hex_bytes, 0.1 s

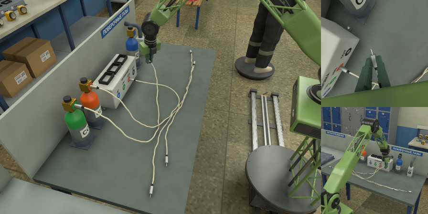R -66 691 1086, -9 99 15, 85 0 53, 13. Base. Camera 797, 0 69 72, 100 0 0

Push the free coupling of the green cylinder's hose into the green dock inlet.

7757427E582C7FB717FFF800800800
